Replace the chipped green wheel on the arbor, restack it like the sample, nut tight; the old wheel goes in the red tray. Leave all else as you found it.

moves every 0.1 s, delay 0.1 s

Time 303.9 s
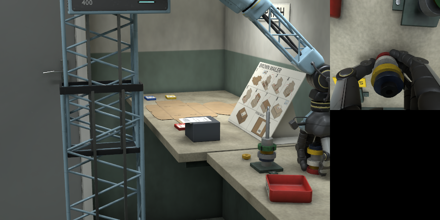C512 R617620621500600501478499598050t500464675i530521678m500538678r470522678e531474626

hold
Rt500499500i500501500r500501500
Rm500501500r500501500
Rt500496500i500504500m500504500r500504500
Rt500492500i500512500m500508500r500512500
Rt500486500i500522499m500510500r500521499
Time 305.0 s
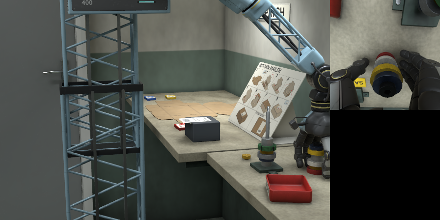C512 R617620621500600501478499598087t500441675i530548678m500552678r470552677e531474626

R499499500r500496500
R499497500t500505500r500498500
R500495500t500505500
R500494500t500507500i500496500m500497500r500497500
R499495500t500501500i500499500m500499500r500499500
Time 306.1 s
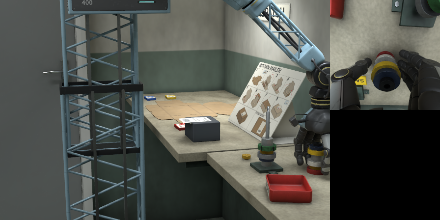C512 R617618621500600501478499598072t500451676i530546678m500546678r470546678e531472626

Rt500474504i500539500m500526503r500536500
Rt500465502i500555491m500536501r500559488
Rt500469499i500550485m500533498r500552484
Ri500540480r500541480
Rt500487496i500521487r500522486
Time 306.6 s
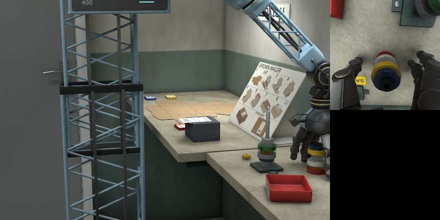C512 R617618621500600501478499598139t500420679i530601673m500581681r470602672e531472626

Rt500493498i500513490m500503499
Rr500505496
R500497500t500501499m500498499
R500490500t500506500m500494500
R499479500t500509500m500491500
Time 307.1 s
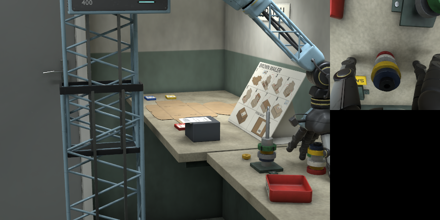C512 R617617621500600501478499598152t500409676i530623658m500588678r470624657e531470625

R498467500t500510500m500490500
R496459501t500510499m500490499
R494452502t500508499m500490499
R490449502t500507499m500490499e486455489
R486448503t500506500m500490500e483454489
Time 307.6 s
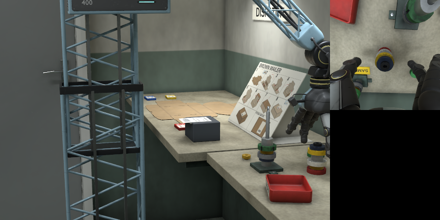C512 R616600621500600501478499598128t500422676i530623658m500574678r470624657e528454622

R481450504501494501500t500507500m500489500e479454489
R475452506500482501500t500507500m500489501e475455488
R470456507500472501500t500508499m500488500
R466461508501470500500t500508500m500488500
R465469508501472500500t500508500m500488500
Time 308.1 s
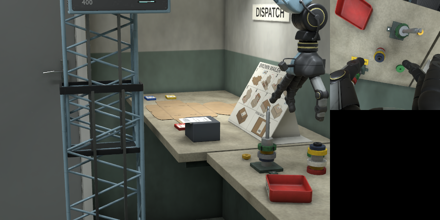C512 R604574624500600500456500590103t500432676i530623658m500558678r470624657e517429616

R467479508500474501500t500509500m500489500
R472488507500476501500t500509500m500489500
R479496506501478501500t500510500m500490500
R484502504501482501500t500510500m500495500
R488506503500489500500t500509500m500496500
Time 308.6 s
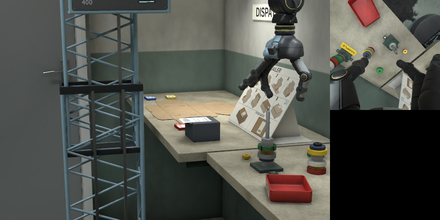C512 R588564628500600500418500557072t500445676i530623658m500540678r470624657e503417611

R490510503500495500500t500510500
R488518503t500511500e499510496
R487530503t500502499i500501499m500495499e502517495
R488541502t500512498i500499501m500479495r500496504e508525496
R492546502t500502500i500501499m500501500r500501500
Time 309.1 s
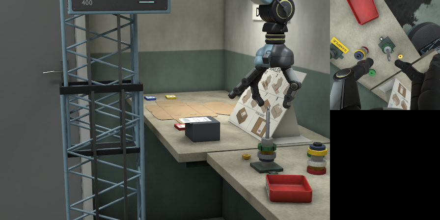C512 R582573630500600500414500551057t500456676i530623658m500537678r470624657e503421609

R495545502t500501500m500504501
R497537501t500501501i500502498m500511502
R499528500m500505501
R499522500i500503497
R500517500t500501500
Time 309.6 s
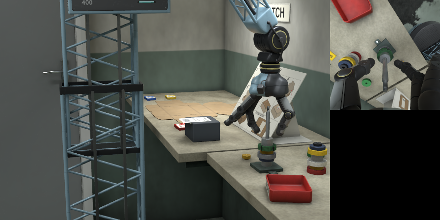C512 R580594630500600500414500551053t500460676i530622659m500536678r470624658e509435609

R500512500e502511499
R500506500
hold
hold
hold
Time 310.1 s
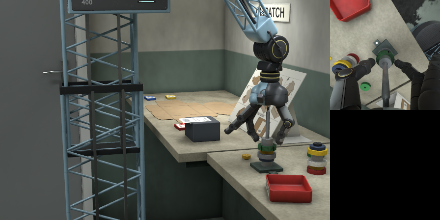C512 R580599630500600500414500551053t500461676i530622659m500537678r470624658e510440609

hold
Rt500503500i500502498m500497500
Rt500506500m500494500
Rt500510500m500490500
Rt500511500m500489500
Rt500501500m500498500
Rt500505499i500502498m500493498r500499500
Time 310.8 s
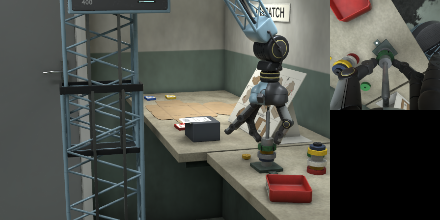C512 R580599630500600500414500551034t500470676i530621660m500527678r470624658e510440609

Rt500508497i500498501m500486495r500496503
Rt500515496i500494504m500478493r500493506
Rt500513496i500493506r500493505
Ri500495504r500494504
Ri500497502m500480493r500495504
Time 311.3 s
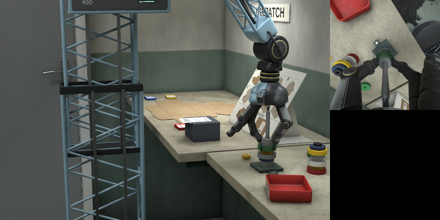C512 R580599630500600500414500551029t500473675i530612668m500525678r470614666e510440609

Ri500497502r500492505
Rr500492505
Ri500497502r500495503
Rr500495503
R500497500
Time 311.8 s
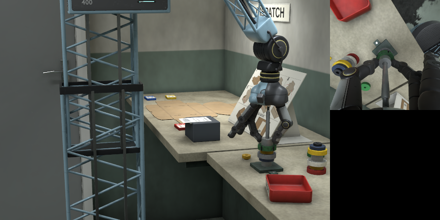C512 R580599630500600500414500551029t500473675i530608671m500525678r470604672e510440609

R500490500
R500481500
R500472500
R500467500
R500466500
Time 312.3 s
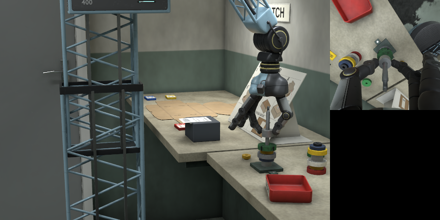C512 R580589630500600500414500551029t500473675i530607671m500525678r470601674e508431609

R500466500e488478499
R500466500
R500465500
R500465500
R501464501
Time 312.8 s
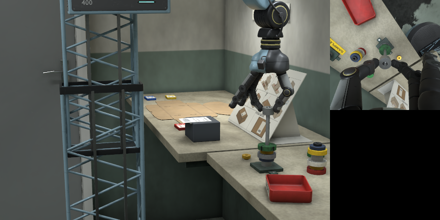C512 R580573630500600500414500551029t500473675i530607671m500525678r470601674e503421610

R502462501
R504461503e489479503
R508467506
R512476509
R517488512
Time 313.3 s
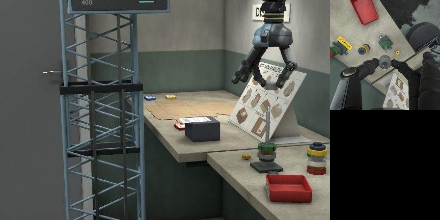C512 R583553633500600500414500551029t500473675i530607671m500525678r470601674e498408612

R522500515500498500500
R527514518500495500500
R530524520500493500500
R531532521500492500500
R530536521500493500500e533537510
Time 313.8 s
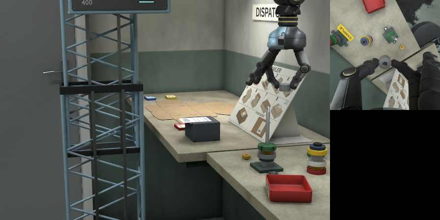C512 R598562642499600500410499543029t500473675i530607671m500525678r470601674e512418617

R528538521500494499500e531540510
R527539520499495499500
R527540519499495499500
R527541519500494499500
R527541519500493499500
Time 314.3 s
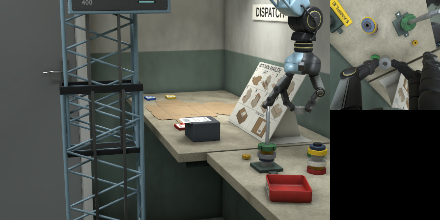C512 R613583653499600500406499533029t500473675i530607671m500525678r470601674e529440624

R527540518500493499500
R527540519500495499500e521543520
R525539518499497499500
R521535515499498499500
R516528511
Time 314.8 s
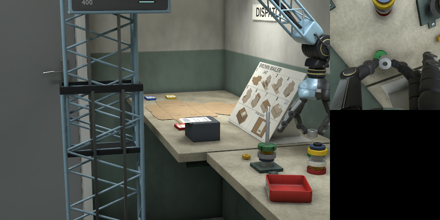C512 R626604662499600500403499524029t500473675i530607671m500525678r470601674e541462636

R510520507
R505513503
hold
hold
hold
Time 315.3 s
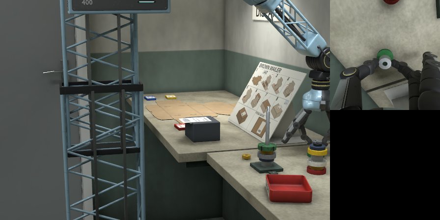C512 R629611664499600500403499524029t500473675i530607671m500525678r470601674e543469640

hold
hold
R499503501
R499507501
R499509501501500499500
R500508500
